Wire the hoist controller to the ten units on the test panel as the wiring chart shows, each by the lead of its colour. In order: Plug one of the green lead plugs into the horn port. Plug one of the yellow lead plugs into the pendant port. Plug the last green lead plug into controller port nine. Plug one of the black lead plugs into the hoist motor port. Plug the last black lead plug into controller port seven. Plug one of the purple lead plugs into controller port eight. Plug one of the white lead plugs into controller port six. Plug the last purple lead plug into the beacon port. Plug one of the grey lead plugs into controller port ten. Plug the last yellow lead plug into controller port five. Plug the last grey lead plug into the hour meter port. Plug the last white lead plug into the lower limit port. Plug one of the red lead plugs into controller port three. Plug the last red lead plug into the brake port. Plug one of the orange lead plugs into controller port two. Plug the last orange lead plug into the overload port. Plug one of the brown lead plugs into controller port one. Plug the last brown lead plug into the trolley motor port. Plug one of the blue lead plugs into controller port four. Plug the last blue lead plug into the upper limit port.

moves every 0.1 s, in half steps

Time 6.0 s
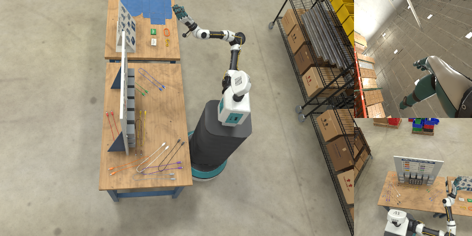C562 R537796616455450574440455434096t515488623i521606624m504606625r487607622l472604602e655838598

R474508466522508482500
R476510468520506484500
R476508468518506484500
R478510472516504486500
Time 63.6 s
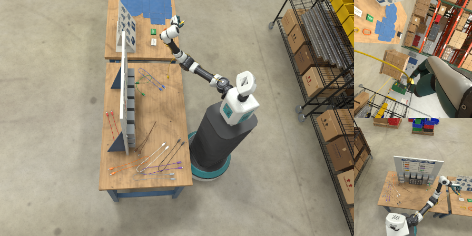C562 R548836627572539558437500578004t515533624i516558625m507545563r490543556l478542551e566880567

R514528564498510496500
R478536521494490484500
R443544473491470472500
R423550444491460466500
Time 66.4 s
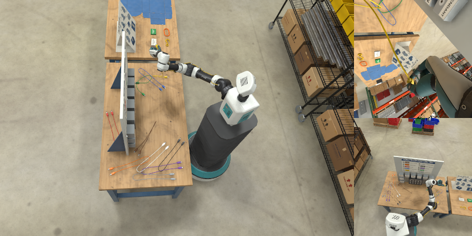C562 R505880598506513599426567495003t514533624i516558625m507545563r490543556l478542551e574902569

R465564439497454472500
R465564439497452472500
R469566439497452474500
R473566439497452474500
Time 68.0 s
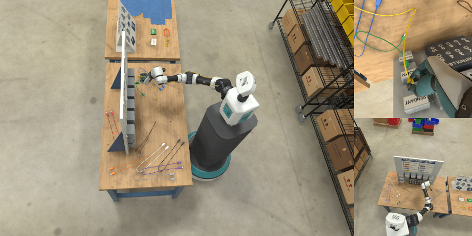C562 R477925561426537557504586449003t515533624i516558625m507545563r490543556l478542551e578918561

hold
hold
hold
hold
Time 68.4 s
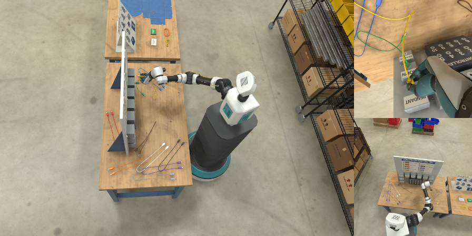C562 R477925562426536557504586450003t515533624i516558625m507545563r490543556l478542551e577918561

R502498500
hold
R504496500
hold
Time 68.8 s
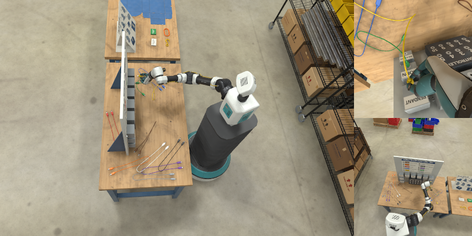C562 R477925562426536557504586450003t515533624i516558625m507545563r490543556l478542551e578918561

hold
hold
hold
R496496498
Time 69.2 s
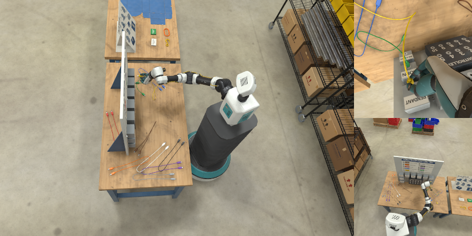C562 R477925562426536557504586450003t515533624i516558625m507545563r490543556l478542551e578918561

R490496498
R488496496502500498500
R488496496
R490496496
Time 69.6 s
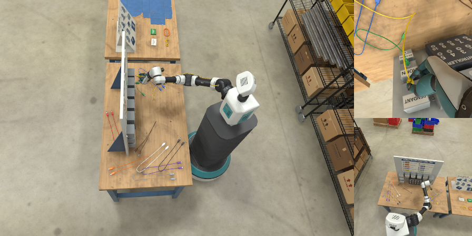C562 R474925562427537558505587450003t515533624i516558625m507545563r490543556l478542551e575919556

R494496496
R496496498
R496496498
R494496498
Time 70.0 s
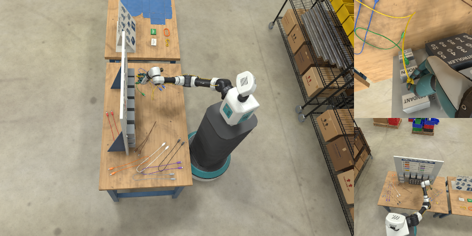C562 R472925561427537558505587450003t516533624i516558625m507545563r490543556l478542551e573920554

R494494498
Rt500514496
R496496500
hold
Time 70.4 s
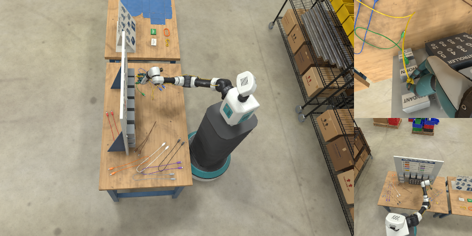C562 R472925561427537558505587450003t516533624i516558625m507545563r490543556l478542551e572920553

hold
hold
R498494498t500517494i503481492
Rt502528488i506471485m500500501r500499501
R494492498t503534484i507466481r500500501
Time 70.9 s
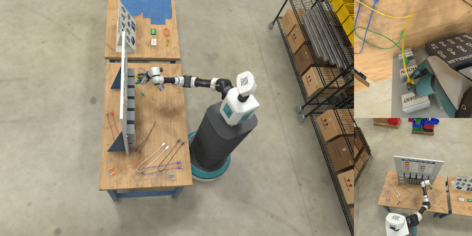C562 R472925561427537558505587450003t516534624i516557625m507545563r490543556l478542551e572919552

R490492500
R486490500t503534484i507466481
R484492500i507466480m500500499r500500499
R482492500
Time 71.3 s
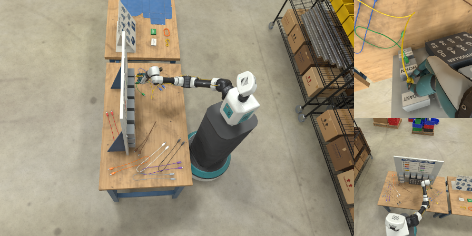C562 R471924562427537558505587450002t515534624i517557625m507545563r490543556l478542551e571919551

R480492500
R478492501t504535483i506467481
R478490501
R478492501
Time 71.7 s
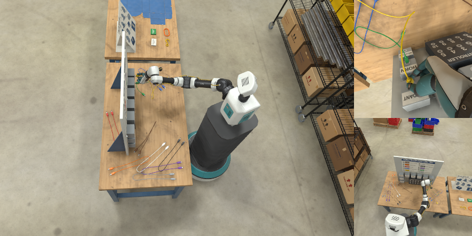C562 R471924562428538558506587450002t516535624i517557625m507545562r490543556l478542551e570919549

hold
R486494500
R492496498
R498498498
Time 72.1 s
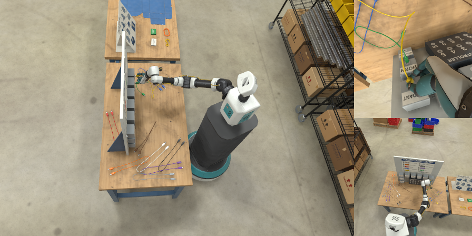C562 R471924562427538558505587450002t516534624i517557625m507545562r490543556l478542551e570919550

R502500496
hold
R500498496
hold
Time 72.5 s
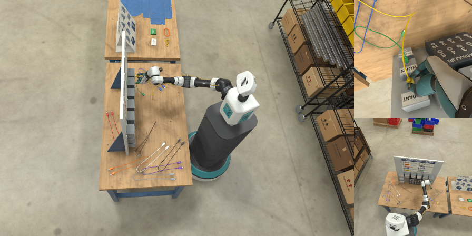C562 R471924561427537558505587451002t516534624i517557625m507545562r490543556l478542551e572919552

hold
R498498498
R498500498
R496498498
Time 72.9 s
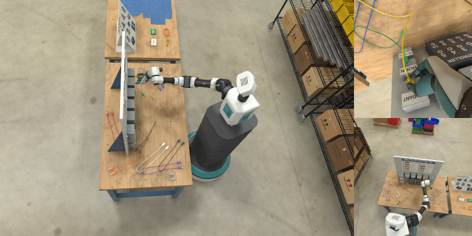C562 R471925561427537558504587451002t516534624i517557625m507545562r490543556l478542551e572919552

R492498498
R488496498
R484494498
R482494498
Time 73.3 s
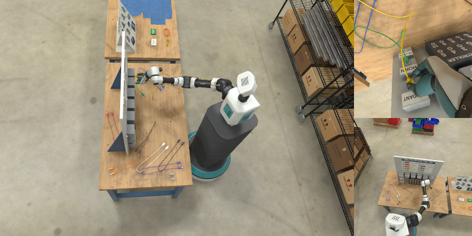C562 R471924562427537558505587450002t517534624i517557625m507545562r490543556l478542551e571919550

R480494500
R480494500500500502500
R482492500
hold
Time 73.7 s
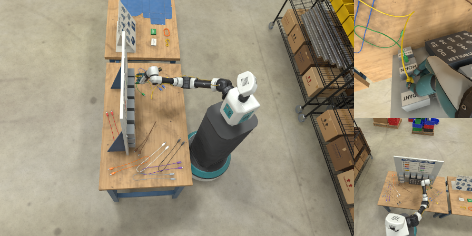C562 R470924561428538558505587450002t517535624i517558625m507545562r490543556l478542551e569919548

hold
R490496500
R496498498
R502500498
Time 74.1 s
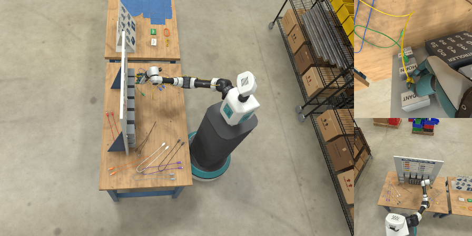C562 R470925561427537558505587450002t517535624i517558625m507545562r490543556l478542551e570919549

R506500498
R506498498
hold
hold
Rt502526489i504473487
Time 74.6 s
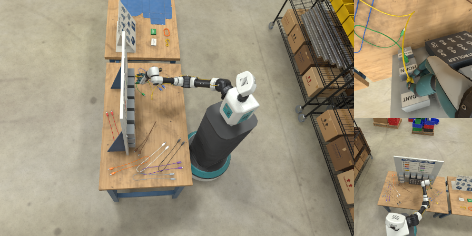C562 R470925561427536558504587450002t516535624i516558625m507545562r490543556l478542551e571919551

Rt500509497i501490497
Rt500499500i500501500
Rt500497500i499503500
Rt500496500i499505500
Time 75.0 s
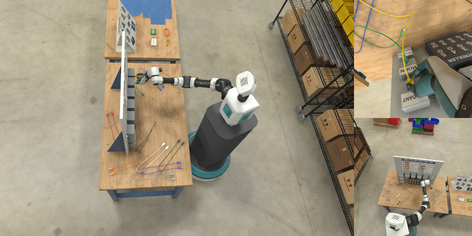C562 R470925561427537558504587450006t516532624i516560626m507545562r490543556l478542551e571919551

Rt500492500i499509500m500499505r500498504l501498502
Rt499493500i499507500m500499504r500499504l501498505
Rt499496500m500499507r500498507l500500504
Rm500500504l500499503
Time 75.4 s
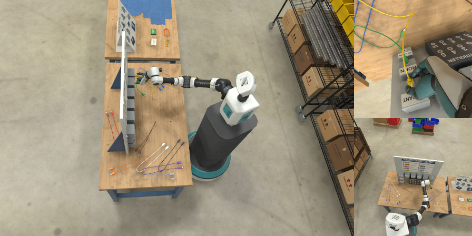C562 R470925561427537558504587450016t516525624i515568626m507544566r490541560l479540554e571919551

Rr500501503l500500502
Rm500500502r500500502
Rr500500502l500500502
Rm500500502
Rm499500502r500500501
Rm499500502l501500501
R508494496m500500502l501500501
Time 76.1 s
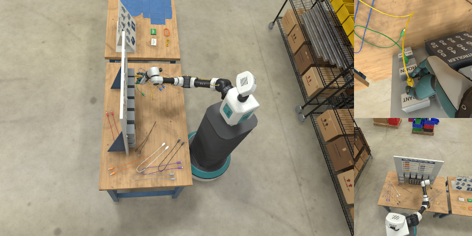C562 R470925561427537558504587450017t515525624i515569626m506543573r490541566l478539559e571919551

R528488487
R547482477
R561478469498502500500
R563484462494506502500
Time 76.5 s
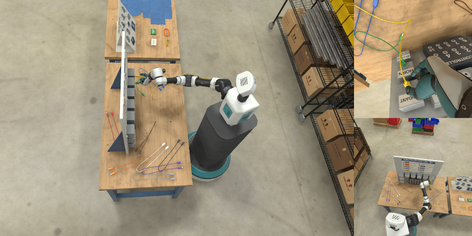C562 R478923557427537558504586450017t515525624i515569626m507543574r490541566l479539559e576920557

R549510457482516506500
R533538451468526509500
R517556454460530511500
R509564460456532511500
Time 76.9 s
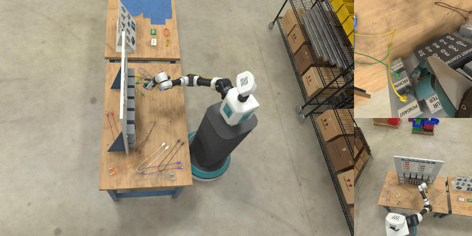C562 R486929548434544561490575435017t515525624i515569626m507543574r490541566l479539559e581924559

R505568466456532513500
R503568470456530513500
R503568470456530511500
R503566472456530511500
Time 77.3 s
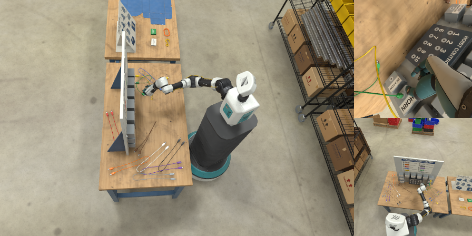C562 R487943542443556560470553421017t515525624i515569626m507543574r490541566l479539559e588929560

R503566474456528511500
R505566478454528511500
R506564480454528511500
R506562484456526511500
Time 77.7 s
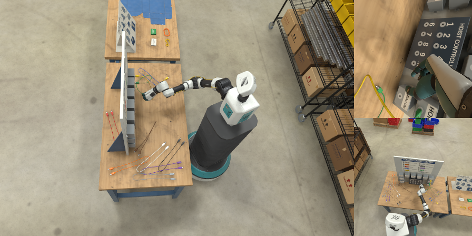C562 R487960536451572549447519417017t515525624i515569626m507543574r490541566l479539559e595934561

R504554504464520509500
R501542528472514507500
R495526548484508502500
R491514558
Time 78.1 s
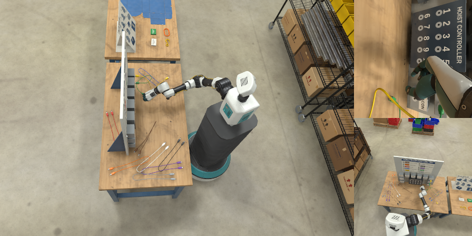C562 R487970541452579539437500422017t515525624i515569626m507543574r490541566l479539559e600932566

R490506562
R489504560
R491504558
R493504554500500502500
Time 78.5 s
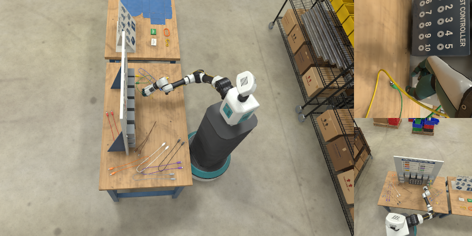C562 R485972554452579538437500422017t515525624i515569626m507543574r490541566l479539559e599925573

R497502534
hold
hold
hold
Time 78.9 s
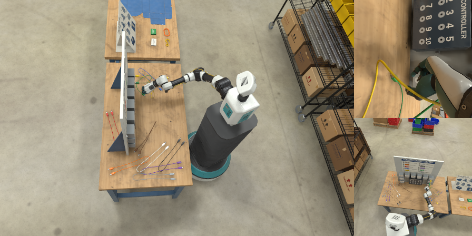C562 R484973558452579538437499422017t515525624i515569626m507543574r490541566l479539559e599923575

hold
hold
R500498496
hold
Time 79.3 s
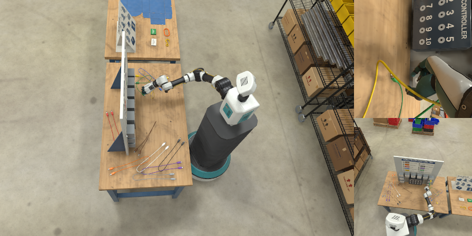C562 R484973558452579538437500422017t515525624i515569626m507543574r490541566l479539559e599923575

hold
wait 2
R502506500
R500518500502498500500
R498528500
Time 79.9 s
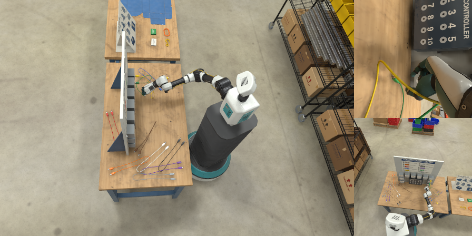C562 R484975558452579538438500422017t515525624i515569626m507543574r490541566l479539559e599925573

R498532500
R498532500
R498532500
R498528500
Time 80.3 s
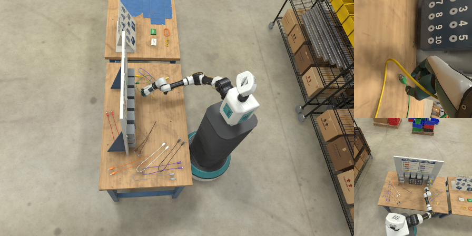C562 R483982559452579539438500422017t515525624i515569626m507543574r490541566l479539559e598930568

R500524500
R500518500
R500514498
R502506498
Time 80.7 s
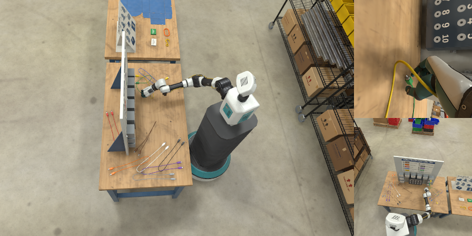C562 R482987559452579539438500422017t515525624i515569626m507543574r490541566l479539559e598932565

R502500498
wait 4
R502496500
hold
hold
hold
Rt500504500i500494500
hold
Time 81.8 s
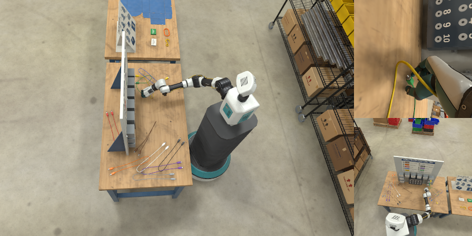C562 R482988559452579539438500422015t515526624i515568626m507543574r490541566l479539559e598932565

Rt500504500i501494500
Rt500504500i501493500
Ri501494500
Rt499503500i500493499
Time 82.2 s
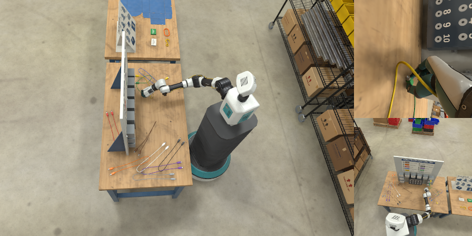C562 R482988559452579539438500422006t515531624i516559626m507543574r490541566l479539559e598932565

Rt500504500i500496499
Rt500505499i501493498
Rt501511497i502488496m500500498r500500498l500500498
Rt502515495i503483494m500500497r500500497
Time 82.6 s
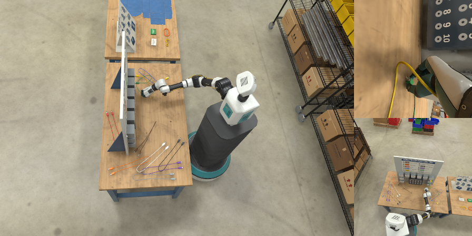C562 R482988559452579539438500422004t515531625i516557626m507543574r490541566l479539559e598932565

Rm500500497l501500497
Rm500500497r500500497
Rm500500497r500500497l501501498
Rm500500497r500500497l500500498
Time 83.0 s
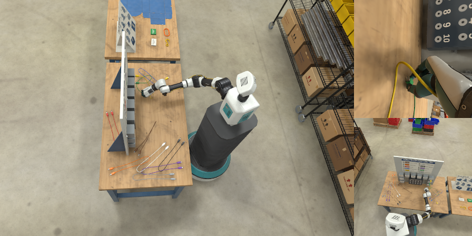C562 R482988559452579539438500422003t515532624i516556626m507543569r490541561l479540556e598932565

hold
R504482492m500500497r500500497l500500498
R510458482
R513448466m500500497r500501498l500501498
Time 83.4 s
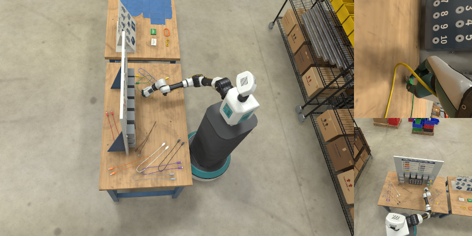C562 R483984557452579539438500422004t515531624i516556626m507543566r491540558l479540553e598931566

R515456450
R516468438
R516476432m500501498r499501499l500501499
R514474430500502500500
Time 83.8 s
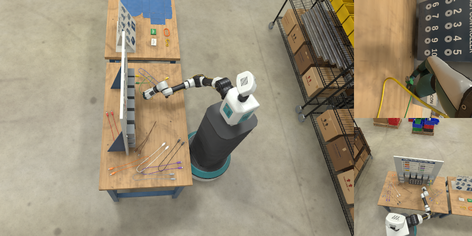C562 R486977546452579539438500422004t515531624i516556626m507544564r490541557l478541552e600933565

R514466426500510500500
R516460428500522502500m500501500r500501499
R516462438500536502500
R521468443500546504500
